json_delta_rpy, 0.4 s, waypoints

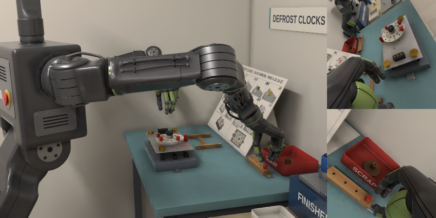R 615 -287 59, 1 0 -100, 96 -28 1, 19, tips 15 30 124, 24 64 126, 7 64 125, -10 40 66, -22 39 60. L 568 192 130, 1 0 -100, 9 100 0, 47, tips 15 -16 124, 23 -78 126, 6 -78 125, -10 -41 66, -22 -39 60. Base. Camera -305 -1091 514, 54 80 -24, 82 -57 -3

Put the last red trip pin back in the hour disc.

{"right": {"position": {"x": 4.7, "y": 10.9, "z": -18.9}, "rotation": {"roll": 0.0, "pitch": -0.1, "yaw": -0.5}, "thumb": {"thumb_x": 0.3, "thumb_y": 0.4, "thumb_z": 0.8}, "index": {"index_x": 0.0, "index_y": 0.7, "index_z": 0.1}, "middle": {"middle_x": -0.1, "middle_y": 0.6, "middle_z": 0.0}, "ring": {"ring_x": -0.1, "ring_y": 0.1, "ring_z": -0.4}, "little": {"little_x": 0.3, "little_y": -0.1, "little_z": 0.0}}, "left": {"position": {"x": -0.5, "y": 0.0, "z": 0.3}, "rotation": {"roll": -0.1, "pitch": 0.0, "yaw": 0.0}, "grip": 0.50, "thumb": {"thumb_x": 0.1, "thumb_y": 0.0, "thumb_z": 0.0}, "index": {"index_x": 0.1, "index_y": -0.4, "index_z": 0.0}, "middle": {"middle_x": 0.0, "middle_y": -0.1, "middle_z": 0.0}, "ring": {"ring_x": -0.2, "ring_y": 0.0, "ring_z": -0.5}, "little": {"little_x": 0.2, "little_y": 0.0, "little_z": 0.1}}}
